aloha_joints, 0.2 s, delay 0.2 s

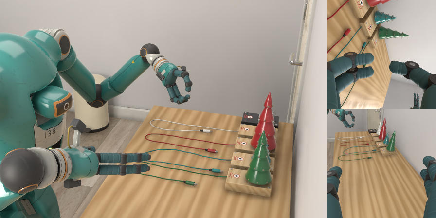R joints 37 63 22 89 -62 90 -145, 479 -351 324, 37 86 -35, 93 -33 17, 126, tips 0 -75 146, 12 74 147, -12 74 147. L joints 19 33 24 123 -111 74 -22, 495 287 178, 75 -54 -38, 30 -23 93, 22, tips 0 20 129, 12 -19 130, -12 -19 130. Torso joints 471. Base. Camera 787 -1111 846, -23 86 -45, 96 27 1
[0.329, 0.569, 0.418, 2.150, -1.945, 1.292, -0.379, 0.17, 0.000, 0.020, 0.129, 0.012, -0.019, 0.130, -0.012, -0.019, 0.130, 0.638, 1.096, 0.379, 1.547, -1.083, 1.563, -2.526, 1.00, 0.000, -0.075, 0.146, 0.012, 0.074, 0.147, -0.012, 0.074, 0.147, 0.471, 0.000, 0.000, 0.000]

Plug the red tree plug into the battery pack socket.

[0.344, 0.445, 0.415, 2.152, -2.084, 1.296, 0.033, 0.18, 0.000, 0.020, 0.129, 0.012, -0.019, 0.131, -0.012, -0.019, 0.131, 0.637, 1.096, 0.379, 1.546, -1.084, 1.563, -2.527, 1.00, 0.000, -0.075, 0.146, 0.012, 0.074, 0.147, -0.012, 0.074, 0.147, 0.471, 0.000, 0.000, 0.000]
